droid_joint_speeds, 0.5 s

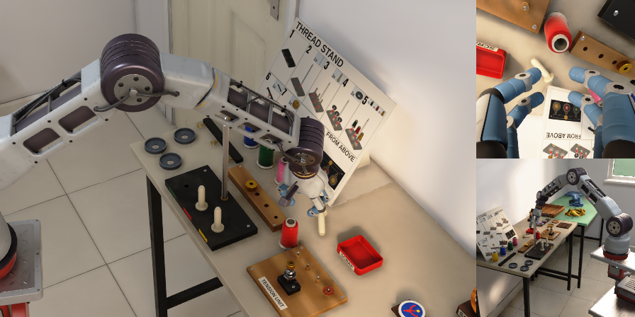R joints 93 49 77 24 47 -154, 312 -713 116, 29 -16 -94, 70 71 9, 34, tips 19 -25 146, 18 25 146, -18 25 147, -18 -25 146. Torso joints 421. Camera -892 -281 1363, 73 -17 -66, -20 -98 3

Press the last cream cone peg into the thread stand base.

[-0.11, 0.37, -0.79, -0.48, 0.56, -0.50, 0.73, 0.000, 0.000, 0.000, 0.000, 0.000, 0.000, 0.000, 0.000, 0.000, 0.000, 0.000, 0.000, 0.000]
